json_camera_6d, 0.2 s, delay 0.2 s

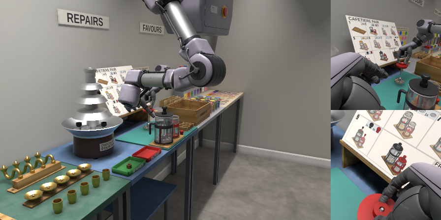R -102 -19 1655, -1 100 -7, -99 0 10, 8, tips 16 33 124, 22 67 126, 5 45 65, -12 42 58, -28 40 52. L -87 -2 1194, 47 54 70, 56 43 -71, 96, tips 15 10 124, 26 -103 125, 5 -104 125, -16 -104 121, -39 -101 104. Base. Camera 513, 1 -97 -23
{"right": {"position": [-0.102, -0.019, 1.655], "rotation": [-0.103, -0.071, -0.992, -0.995, 0.000, 0.103], "gripper": 0.008, "thumb": [0.016, 0.033, 0.124], "index": [0.022, 0.067, 0.126], "middle": [0.005, 0.045, 0.065], "ring": [-0.012, 0.042, 0.058], "little": [-0.028, 0.040, 0.052]}, "left": {"position": [-0.087, -0.002, 1.194], "rotation": [0.685, -0.722, 0.097, 0.555, 0.431, -0.711], "gripper": 0.096, "thumb": [0.015, 0.010, 0.124], "index": [0.026, -0.103, 0.125], "middle": [0.005, -0.104, 0.125], "ring": [-0.016, -0.104, 0.121], "little": [-0.039, -0.101, 0.104]}, "base": [0.000, 0.000, 0.000]}

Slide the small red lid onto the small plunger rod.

{"right": {"position": [-0.102, -0.010, 1.657], "rotation": [-0.103, -0.072, -0.992, -0.995, 0.000, 0.103], "gripper": 0.000, "thumb": [0.018, 0.040, 0.123], "index": [0.021, 0.059, 0.124], "middle": [0.005, 0.045, 0.065], "ring": [-0.012, 0.042, 0.058], "little": [-0.028, 0.040, 0.052]}, "left": {"position": [-0.087, -0.002, 1.194], "rotation": [0.684, -0.723, 0.099, 0.556, 0.429, -0.712], "gripper": 0.096, "thumb": [0.015, 0.010, 0.124], "index": [0.026, -0.104, 0.125], "middle": [0.005, -0.104, 0.125], "ring": [-0.016, -0.104, 0.121], "little": [-0.040, -0.101, 0.104]}, "base": [0.000, 0.000, 0.000]}
